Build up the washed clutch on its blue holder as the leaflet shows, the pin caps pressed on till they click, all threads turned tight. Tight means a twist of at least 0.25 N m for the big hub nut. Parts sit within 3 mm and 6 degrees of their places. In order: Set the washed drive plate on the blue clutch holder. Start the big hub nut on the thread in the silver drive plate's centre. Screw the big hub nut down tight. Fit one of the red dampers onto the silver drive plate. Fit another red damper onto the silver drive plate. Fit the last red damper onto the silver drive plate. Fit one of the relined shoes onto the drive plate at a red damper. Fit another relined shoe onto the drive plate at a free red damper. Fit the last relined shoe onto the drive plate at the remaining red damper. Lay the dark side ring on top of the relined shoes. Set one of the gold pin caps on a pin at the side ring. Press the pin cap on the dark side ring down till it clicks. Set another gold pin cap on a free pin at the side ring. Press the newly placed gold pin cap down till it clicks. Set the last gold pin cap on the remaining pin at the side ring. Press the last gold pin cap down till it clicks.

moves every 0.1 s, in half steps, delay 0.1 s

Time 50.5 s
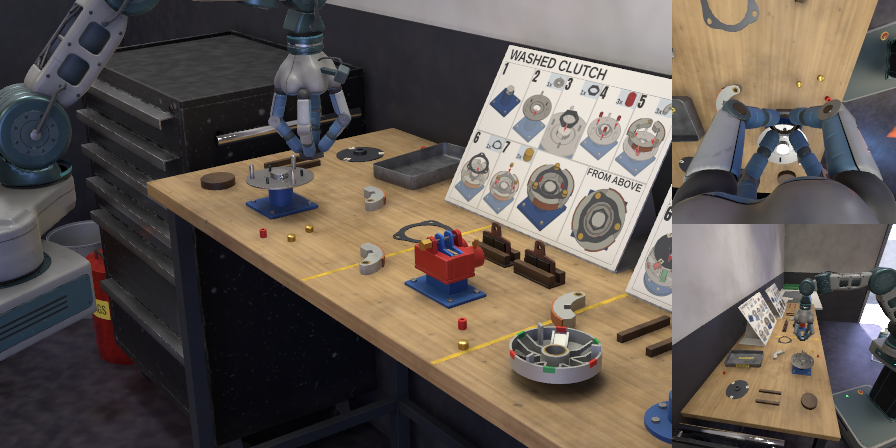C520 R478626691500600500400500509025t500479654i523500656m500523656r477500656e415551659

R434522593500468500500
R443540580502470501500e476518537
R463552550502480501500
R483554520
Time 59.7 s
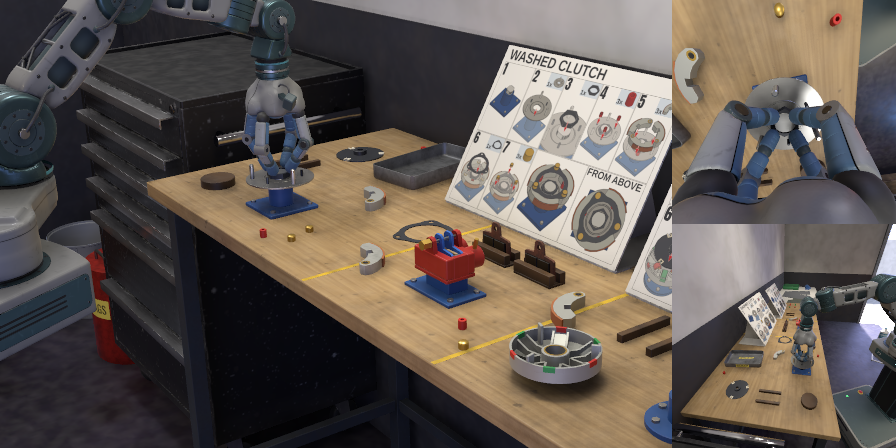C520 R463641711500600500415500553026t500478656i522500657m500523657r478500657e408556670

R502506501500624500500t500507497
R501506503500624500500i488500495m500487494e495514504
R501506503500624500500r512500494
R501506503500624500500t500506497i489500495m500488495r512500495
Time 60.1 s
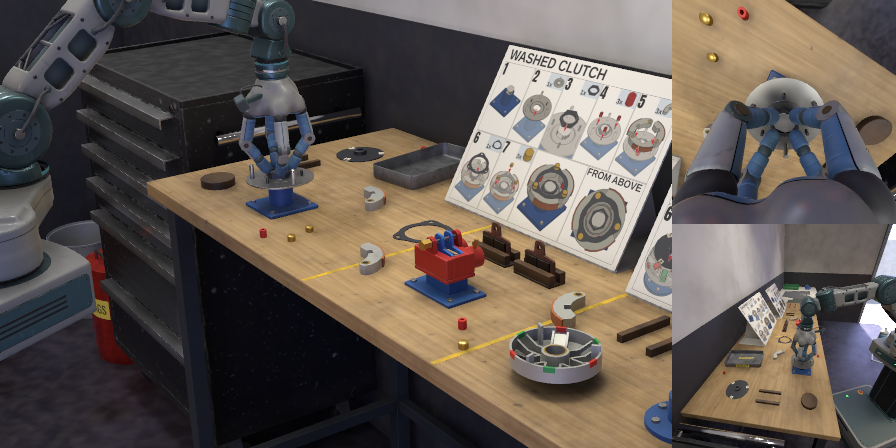C520 R463641710500600500498500600026t500478656i522500657m500523657r478500657e407557670

R502506504500624500500
R503506502500624500500r511500495
R503506502500624500500e499512502
R503506502500624500500t500507497i488500494m500487494r513500494
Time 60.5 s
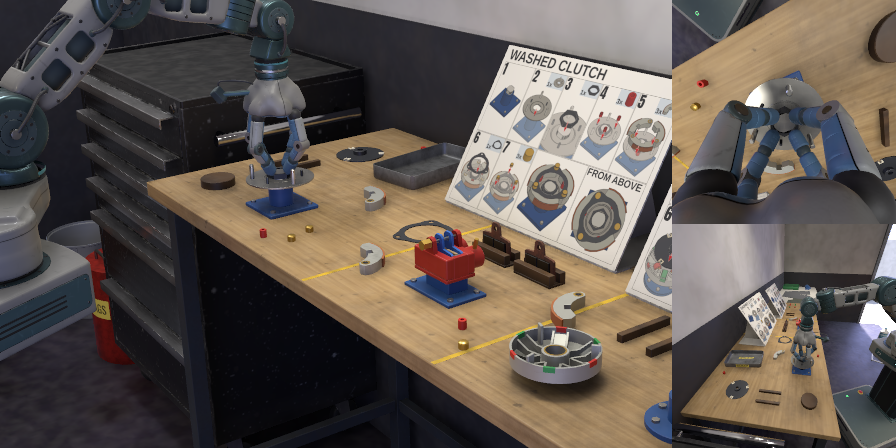C520 R463641711500600500576500565026t500478656i522500657m500523657r478500657e406558670

R503506502500624500500
R503506502500624500500
R503506502500624500500i487500495m500486494
R503506502501624498500t500508497r514500494e496512502
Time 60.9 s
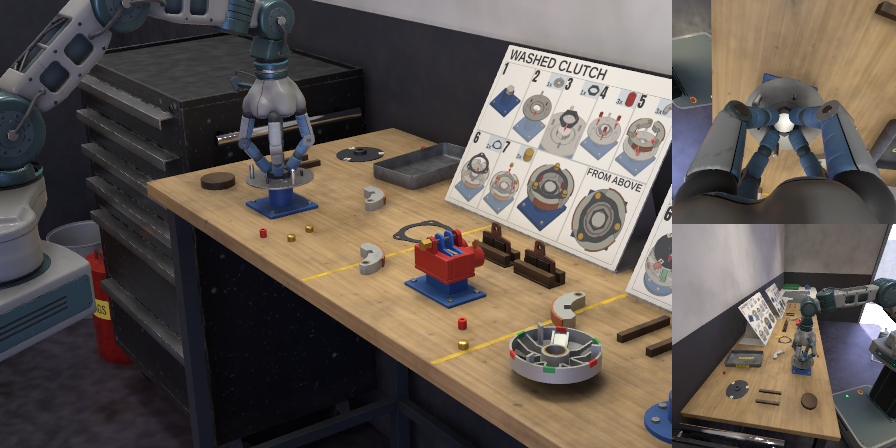C520 R463641711500600500600500493026t500478656i522500657m500523657r478500657e406559670

R503506502501624498500i487500494
R504506500500624500500
R504506500502624501500
R504506500501626498500t500507497i489500495m500487494r512500494
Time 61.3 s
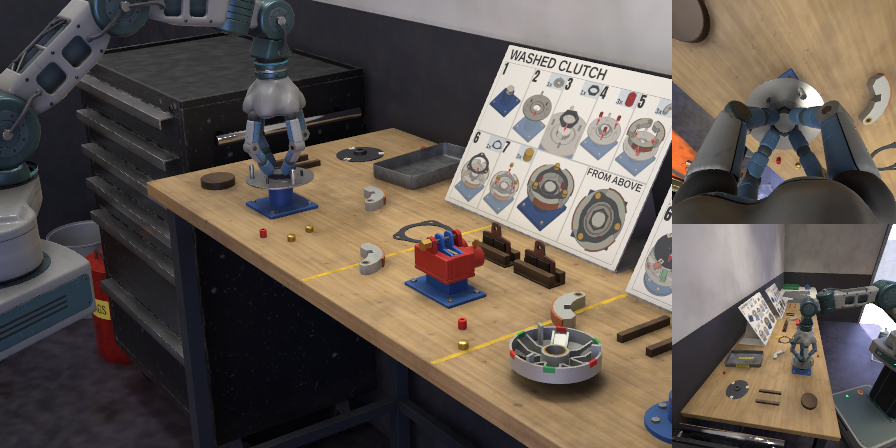C520 R463641711500600500558500418025t500478657i522500657m500523657r478500657e406561671

R503506499501626498500t500506498m500488495r511500495e497510501
R503506499500624500500i490500496m500489495
R503506499500624500500t500505498r510500496
R503506499500616500500i491500496m500490496
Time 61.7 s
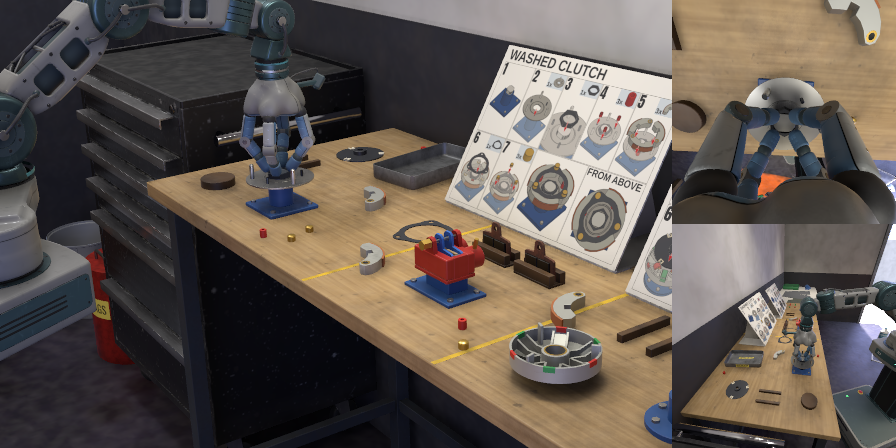C520 R463641711500600500473500404025t500478657i522500657m500523657r478500657e405562671

R503506499500574500500r509500496
R503506499498530499500t500504498i492500496m500491496
Ri492500497r508500496
R503506499500502500500
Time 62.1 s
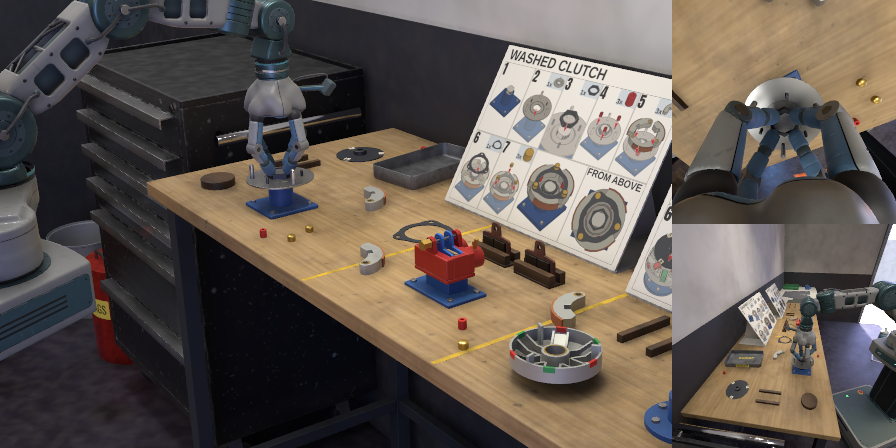C520 R463641711500600500435500424025t500478657i522500657m500523657r478500657e405562671

Rt500505498i491500496m500490496r509500496
Ri490500495m500489495r511500495
Rt500506497i489500495m500488495
Rt500505498i491500496m500490496r510500496
Rt500501499i496500498m500496498r504500498
Rt500496501i503500500m500502500r497500500
Rt500494501i505500501m500505500r495500501
Rt500493501i506500501r494500501
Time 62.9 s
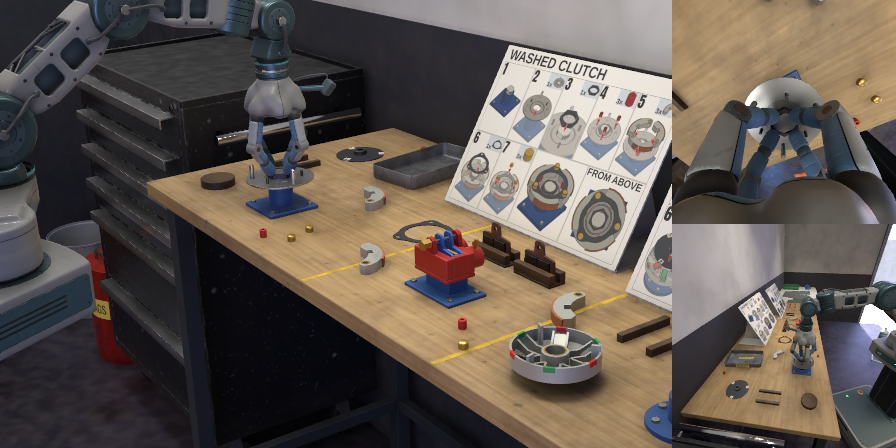C520 R463641711500600500434500424026t500478656i522500656m500523657r478500657e405562671

Rt500496501i506500501m500506501r494500501
R500500500t500499500i503500500r494500501
R500490500i501500500m500504501r495500501
R500486500500474500500t500501500i499500500m500502501r497500501
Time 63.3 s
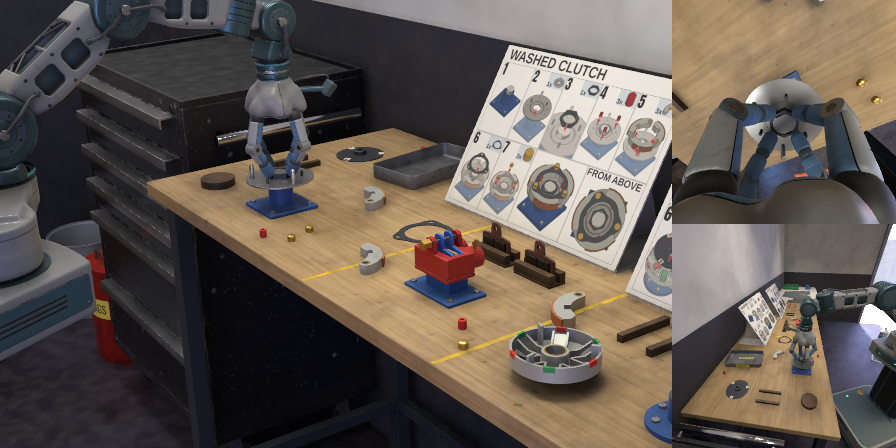C520 R464642711500600500434500425037t500472658i529500657m500528657r473500657e406562671

R501490498500428500500m500499500r501500500e498500499
R500498500500392500500e498500499
R500500500500380500500
R500500500500378500500
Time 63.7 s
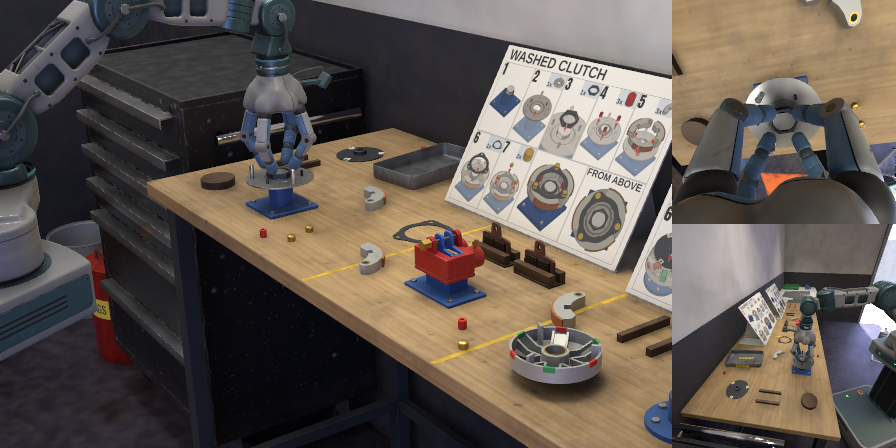C520 R463640711500600500474500404037t500472658i528500657m500529658r471500658e405561670

R500500500500378500500m500499500r501500500
R500500500500378500500e500498500
R500500500500380500500
R500500500500380500500
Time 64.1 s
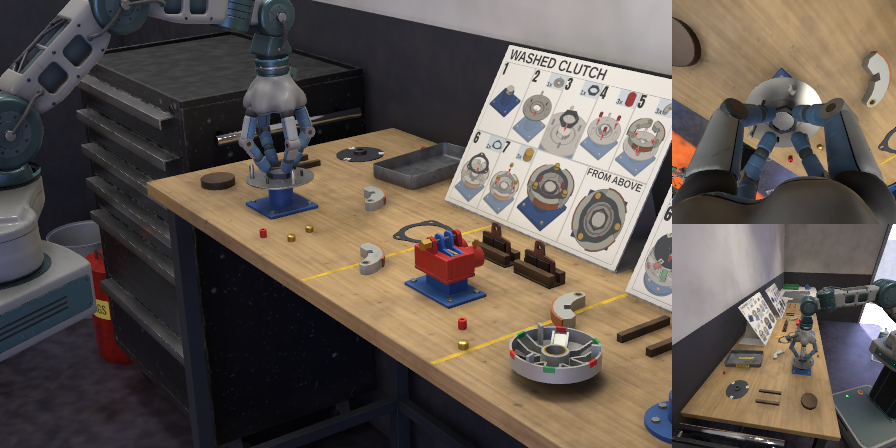C520 R464640711500600500567500426036t500473658i528500657m500528658r472500657e406560670

R500500500500378500500
R500500500500378500500e502500501
R500500500500378500500
R500500500500378500500
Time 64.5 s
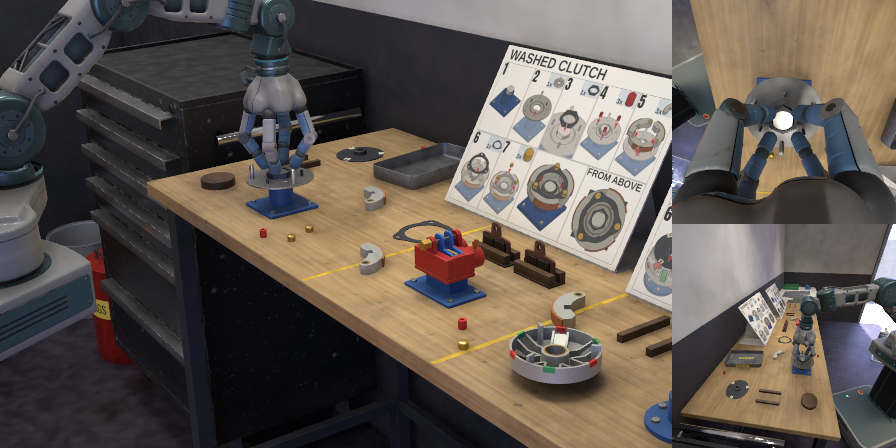C520 R464640711500600500600500505036t500473658i528500657m500528658r472500657e406559670

R501500498500378500500
R500500500499378502500
R500500500500380500500e503498499
R500502500500380500500
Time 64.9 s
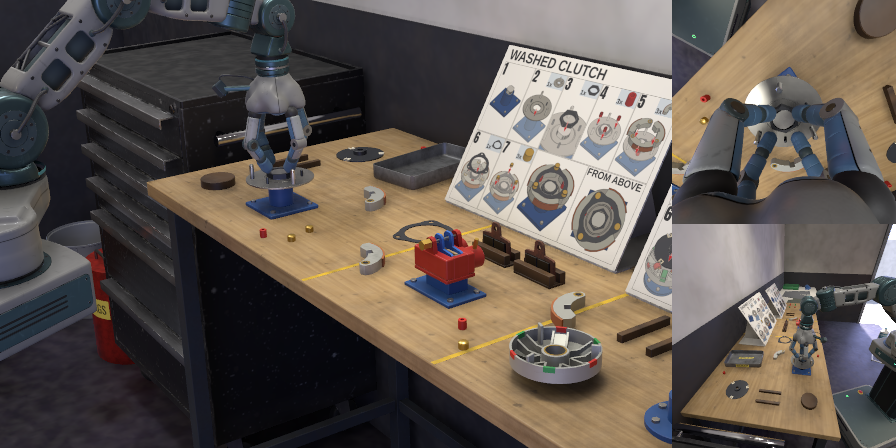C520 R464640711500600500568500573036t500473658i528500657m500528658r472500657e407557670

R500500500500378500500
R500498500498378499500
R500500500500378500500e500498500
R500500500500378500500
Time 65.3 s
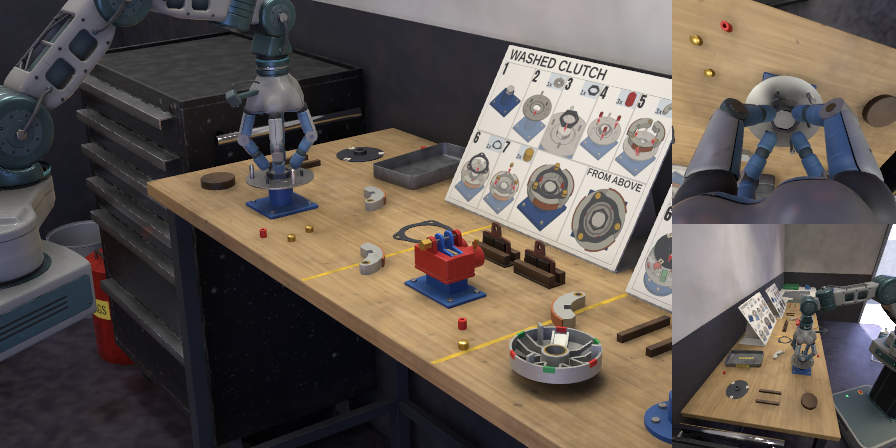C520 R464640711500600500486500599036t500473658i528500657m500528658r472500657e407556670

R500500500500378500500
R500500500500380500500
R500500500500380500500
R500500500500378500500
